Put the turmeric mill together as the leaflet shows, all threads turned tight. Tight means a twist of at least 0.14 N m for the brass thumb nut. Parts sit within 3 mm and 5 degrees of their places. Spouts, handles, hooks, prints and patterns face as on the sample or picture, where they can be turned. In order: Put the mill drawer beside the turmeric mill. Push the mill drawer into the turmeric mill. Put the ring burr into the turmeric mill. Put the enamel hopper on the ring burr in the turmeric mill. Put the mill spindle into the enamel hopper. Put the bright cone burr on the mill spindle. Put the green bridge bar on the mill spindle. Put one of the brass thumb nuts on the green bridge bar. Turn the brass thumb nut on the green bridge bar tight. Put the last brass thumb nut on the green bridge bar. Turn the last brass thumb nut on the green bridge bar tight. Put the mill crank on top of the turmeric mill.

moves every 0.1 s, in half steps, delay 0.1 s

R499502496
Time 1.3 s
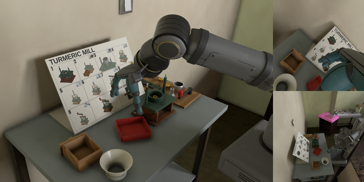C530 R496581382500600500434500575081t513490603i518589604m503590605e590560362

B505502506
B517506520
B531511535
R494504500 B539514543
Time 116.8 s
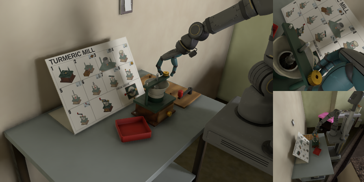C530 R536615493502600499401502512031t513518604i518561605m503561605e618529455

R496494498501386504500
R496494495502372506500
R497494492501360504500
R499498496500356503500
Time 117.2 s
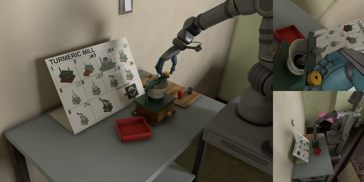C530 R535614493501600501410501456031t513518604i517562605m503561605e604530454

R500502497498354501500
R502504496497366500500e400562536
R502502496497406500500
R502500496497448500500
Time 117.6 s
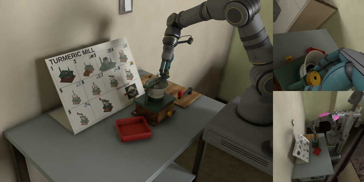C530 R535614494500600501473500404031t513518604i518561605m503561605e581540458

hold
Rt500503500i500498500m500498500
Rt500504500i500496500m500496500
hold
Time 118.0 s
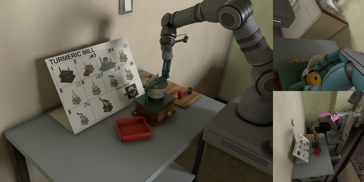C530 R535614493500600500482499402029t513519604i518560605m503560605e580542459

Rt500501500i500499500m500499500
Rt500505499i500498500m500499500
Rt500512497i500493498m500497499
Rt501518495i500489497m500495499
Rt501518495i500489497m500495499
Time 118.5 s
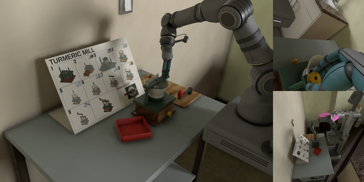C530 R535614494500600500482500402020t513524604i518556605m504556604e580542459

R501500494500510500500i499489497m500495499
R501500494500550500500t502518494i499489497
R499500496500592500500
R499498496500624500500e580450466
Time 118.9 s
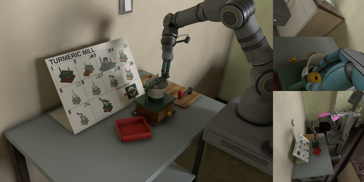C530 R535614494500600500468500405018t513524604i518556605m503555604e581541459

R499498496500638500500
R499500496500642500500
R500500497498640501500
R502502496498628501500
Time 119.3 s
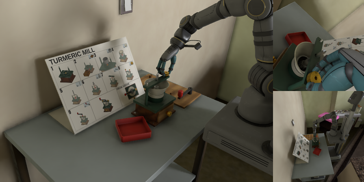C530 R535614493501600501407501462018t514525604i518556605m503555604e603530453

R502502496498614501500
R500500497500600500500
R499500498501590502500
R499498498502582503500t501516495i499487496m501494498
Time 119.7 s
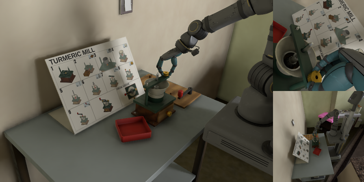C530 R535614493501600499402502522018t513526604i518557605m503556605e620529456

R499500498502578503500
R500500497501576502500
R500502497500580500500
R500500497500584500500
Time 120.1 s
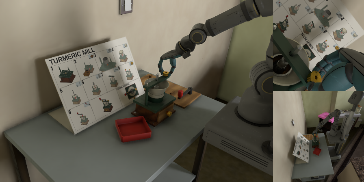C530 R535614493500600499420501561018t513525604i518556605m504555605e620528450

R500500500501590502500
R500500500503606500500
R500500500503624500500
R500500500502638499500
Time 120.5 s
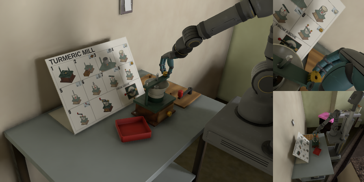C530 R535614493500600499465501594018t513525604i518556605m504555604e613528450

R502500499502644499500
R502500499502644499500
R503502498502638499500t501514496i499492498m500497499
R503502498502602499500t500505499i500497500m500499500
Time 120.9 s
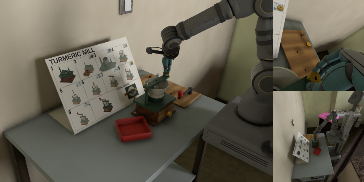C530 R535614493499600499534501594018t513524604i518555605m504555604e600531454

R503502498500562500500t500499500i500501500m500501500
Ri500501500m500502500
R502500496t500499500i500502500m500502500
R502500496t500499500i500503500m500503500
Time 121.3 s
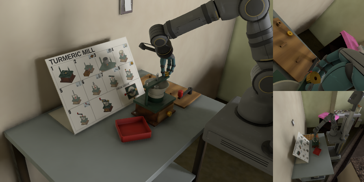C530 R535614494499600500565501576022t513522605i518557605m504556604e591535457

Rt500497500i500504500m500504500
Ri500502500m500503500
hold
R500500497500476500500t500498500m500501500
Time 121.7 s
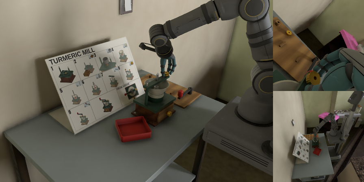C530 R535614493499600500565501576028t513519605i518560605m504560605e591535457

R500500497500434500500i500501500m500501500
R500500497502392499500
R500498497502368499500m500501501
R499498496503360500500
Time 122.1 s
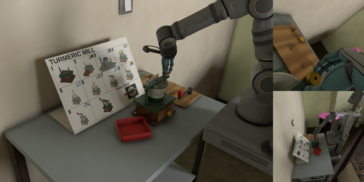C530 R535614494500600499523501597031t513518605i518561605m504561605e600531454

R501500494501356502500
R501500494501366502500
R501498494501382502500
R500498497501398502500
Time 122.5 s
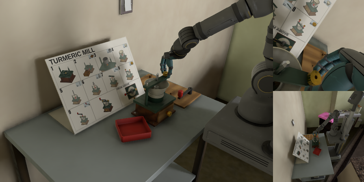C530 R535615493500600499456501590031t513518605i518561605m504561606e613528450

R499498498501410502500
R499498498503418500500
R499498498504422502500
R500498500504426502500
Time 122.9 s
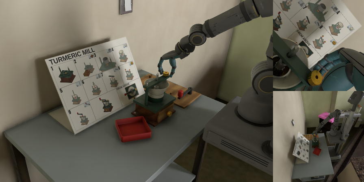C530 R535614493500600499415501553031t513518605i518561605m504561606e620528451

R499498498501424502500e502502536
R499498498501418502500
R499500496501410502500
R499498498501400502500
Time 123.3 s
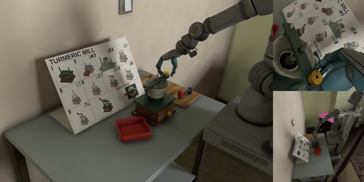C530 R536615493501600499401501511031t513518605i518562605m504561606e618529456

R498494497502384503500
R496494495501370504500i500498500
R497494492501360504500i501496500
R501498494500356503500i501496500
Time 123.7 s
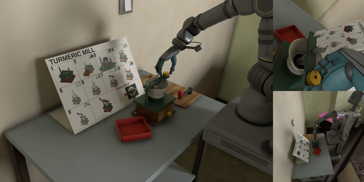C530 R535614493500600501416501446032t513518605i517562605m504561606e597532453

R502502496498354501500i500499500e374566535
R503504498497368500500
R504502495497410500500
R502500496497452500500
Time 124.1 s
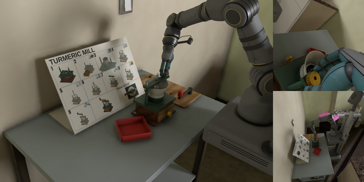C530 R535614494499600501469501405031t513517605i517561605m504561606e583539457

R502500496
Rt500504500i500496500m500495500
Ri500498499m500498499
Rt500501500i500499500m500499500
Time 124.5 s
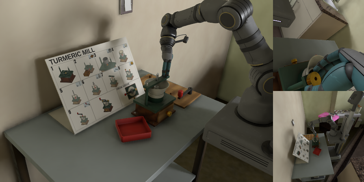C530 R535614493499600500482499402027t513519605i517559605m504559606e579542459

Rt500501500i500499500m500499500
Rt500508498i500494499m500496499
Rt501516495i500489497m500494498
Rt502520494i500488497m500493498
hold
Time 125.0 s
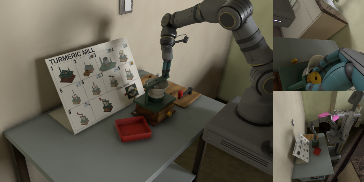C530 R535614494499600500482499402019t513524604i518556604m504555604e579542459

R502498496500514500500i500489497
R500498497500554500500
R500498497500596500500t502518494e554460475
R500498497500626500500
R500498497500638500500
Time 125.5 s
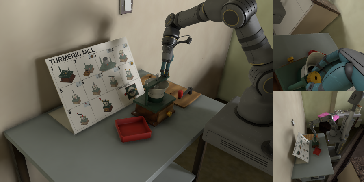C530 R535614494499600500451500413018t513524604i518555605m504554604e587537455

R502500496498642501500
R502500496497638500500
R502502496497626500500
R502502496500612500500
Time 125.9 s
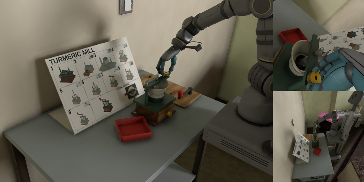C530 R535614493500600500404500473018t512524604i519556605m503555604e610529454

R500500497501600502500i498488496m500494498
R500498497502588503500
R499498498502580503500
R500498497503574500500
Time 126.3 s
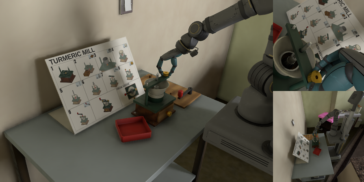C530 R535615493500600499403501523018t512525604i517557605m503555604e620528456

R500500497502574499500
R500500497500580500500
R499500498500584500500
R500500500503590500500
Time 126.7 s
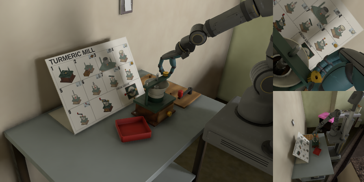C530 R535614493500600499424501565018t513525604i517557605m503555604e619528450

R500500500502606499500
R500500500502624499500
R500500500502636499500
R500500500502642499500
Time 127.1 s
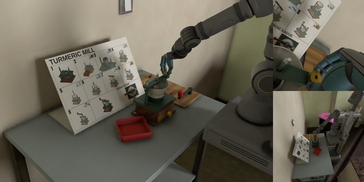C530 R535614493500600499466501594018t514525604i517557605m503554604e612528450

R502500499502644499500
R502500499502636499500t501513496i500490497m501497499
R502500496502602499500t500505499i500497500m500499500
R502500496502560499500t501500500i500501500m500501500
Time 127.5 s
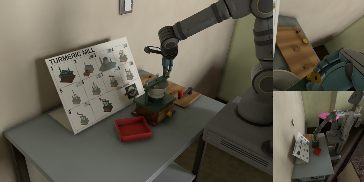C530 R535614493499600500550501586018t514523604i517556605m503554604e593534456

Rt500499500i500502500m500502500
R500500497500510500500t500499500i500502500m500502500
Rt500499500i500503500m500503500
Rt500497500i500503500m500504500
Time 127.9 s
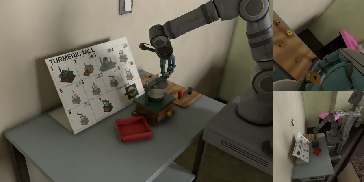C530 R535614493499600500565500576023t514521604i517558605m503556604e590535457

Ri500501500
hold
R500500497500476500500t499498500i500501500m500502500
R500500497500432500500
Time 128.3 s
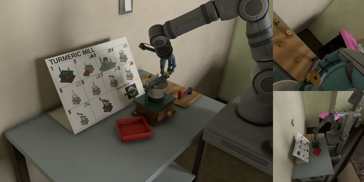C530 R535614493499600500565500576028t514519604i517560605m503559604e591535457

R502498499500392500500
R502498496502368499500
R502498496503360500500m500501500
R501500494503358500500t500499500m500501501
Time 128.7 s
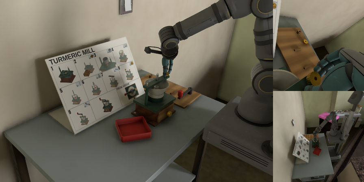C530 R535614494500600499523501597030t513518604i517561605m503561604e600531454

R502500496501366502500i501501500
R501500494501382502500
R499498496501396502500
R498498497501408502500
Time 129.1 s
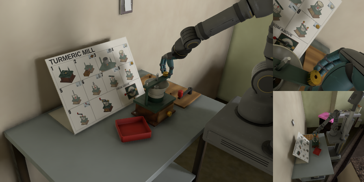C530 R535615493500600499443501583032t513517604i518562605m503562605e617528449

R499496498501416502500
R500498500504422502500
R500498500504426502500
R499500498503424500500e500504537
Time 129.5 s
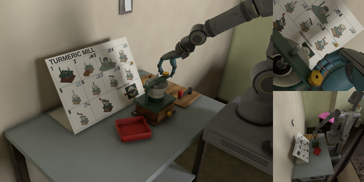C530 R535615493500600499412501548032t513517604i518562605m503562605e620528452

R498500497501420502500
R499500496500412500500
R499496498501404502500
R498494497501388504500
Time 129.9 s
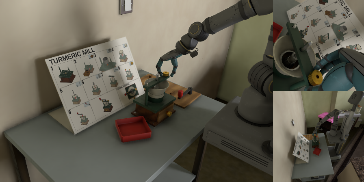C530 R536615493502600499400502505032t513517604i518563605m503562605e615529456

R496494495502372506500i500498500
R497496492501360504500i501495500
R500498490500354503500i502493500
R502502496498354501500i501498500
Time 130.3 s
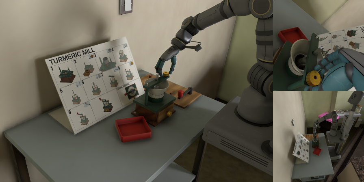C530 R535614494500600501415501447033t513517604i517563605m503562605e597532453

R503504498497368500500
R505502496497410500500i500501500e436544527
hold
R502500496
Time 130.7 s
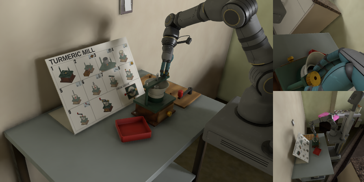C530 R535614494499600500472500404032t513517604i518561605m503562605e581540458

Rt500503500i500497500m500496500
Rt500504500i500495500m500495500
Rt500504500
Rt500501500i500499500m500499500
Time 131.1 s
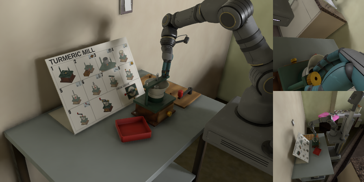C530 R535614493499600500479500402026t513520604i518558605m503558605e579542458

Rt500510498i500494499m500496499
Rt502521493i500487496m500492497
Rt503530488i499481493m501489496
Rt503526490i499484494m501493497
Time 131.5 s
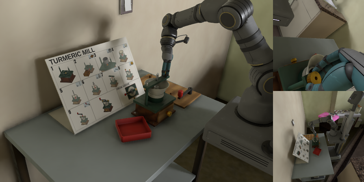C530 R535615494499600500479500402018t513523604i518555605m503554604e579542458

R500498497500512500500t503527489i499482493m500492497
R500498497500552500500t503529488
R502498496500592500500t504531487i499479492m500490497
R502498496500622500500m501490496
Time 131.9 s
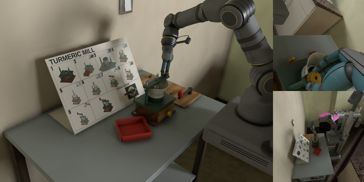C530 R535615494499600500458500409017t513524604i517555605m503553605e583539457

R500498497499634498500e605446467
R500498497497638500500t503530486i501478491
R502500496497636500500
R504502495497626500500
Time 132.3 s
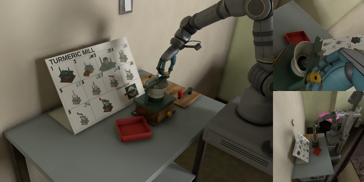C530 R535614494500600501411500455017t512524604i521554605m503553605e597532453

R502502493498614501500
R501500494501600502500t509529487i491483492m500488495
R499498498502588503500t513527488i491484493m500486495
R499498498504580502500
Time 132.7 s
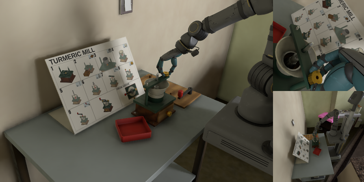C530 R535615493501600499401501517015t506527603i521553604m503555605e618529456

R500498500503576500500
R499500498502576499500i498478491m502489496
R500500497500578500500
R502500499500582500500
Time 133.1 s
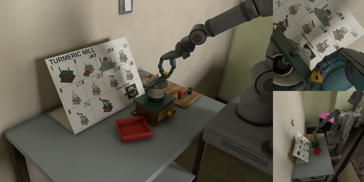C530 R535615493500600499417501556016t512525604i517555605m502554605e620528452

R503500500503590500500
R503500500502606499500
R503500500502624499500
R504500502502636499500
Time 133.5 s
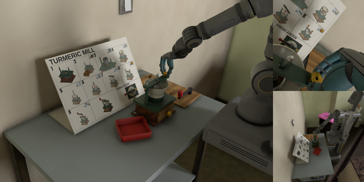C530 R534614493499600499456501590017t511525604i516555605m503554605e616528450

R504500499502638499500t510530486m501489495
R502500496503628498500
R502500496500612497500
R502500496500596497500t514531486i502479491
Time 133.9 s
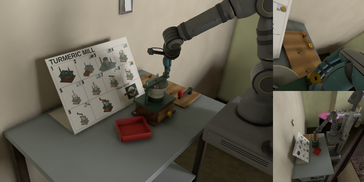C530 R535615493499600500535500594014t507526603i514554605m503551604e598532455

R498498497500578500500t515530486i503479491m500494497
R496498498500552500500
R494498499
Rt517527486i495477489m500498500
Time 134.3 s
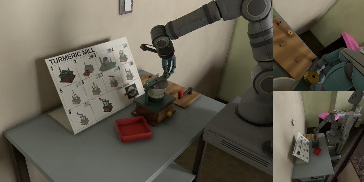C530 R536615493500600500564500577009t507529603i522553605m503547602e592534457

hold
hold
Rt513518493i495484494m500499500
R492496503t503504499i499496499m500500499
Rt500499500i501500500m500501500
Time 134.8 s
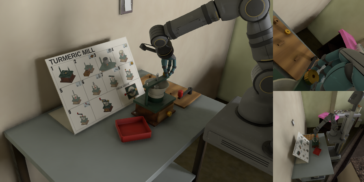C530 R536615493500600500566500575010t505528603i521554605m503547603e590535457

Rt501499500i502501500m500501500
Rt502499500i501502500m500502500
Rt502498500i501502500m500503500
Rt504492501i499507500m500509501
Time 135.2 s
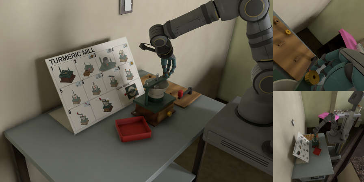C530 R535614493500600500566500575015t504526602i523556605m503550603e590535457

Rt508490501i497506500m500512501
Rt510490502i497503500m501513502
Rt505496501i497501500m501506501
R500500497500482500500t501500501i498500500m500501501
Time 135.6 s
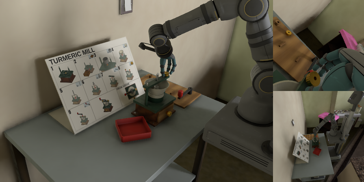C530 R535614494499600500566501575034t513515604i520562605m503563605e590535457

R500500497500452500500i498500500
R500500497502426499500m500499500
R502500496503410500500
R502500496503404500500
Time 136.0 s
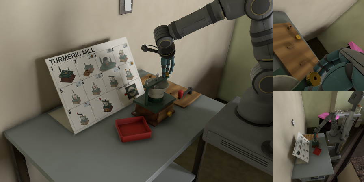C530 R535614494500600500537500593032t512517605i518562605m503562605e597532455

R500500497500402500500
R500500497500418500500
R500500497500448500500
hold
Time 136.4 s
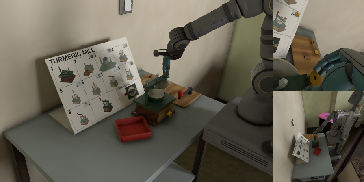C530 R535614494500600500491500600032t512517605i518562605m503562605e607529452

hold
Rt500506500i500495500m500496500
hold
Rm500496500
